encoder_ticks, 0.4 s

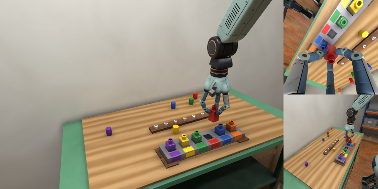R joints 8 15 123 0 36 -17, 394 -61 1001, 2 -2 -100, 99 16 1, 27, tips 0 -20 145, 20 10 146, -20 10 146. Torso joints 316. Base. Camera -115 401 1376, 87 -27 -42, -33 -94 -6
2141,2224,3445,2043,2461,1853,27,0,-20,145,20,10,146,-20,10,146,316,0,0,2048

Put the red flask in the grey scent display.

2094,2262,3514,2043,2359,1996,13,0,-7,139,1,0,136,0,0,136,316,0,0,2048
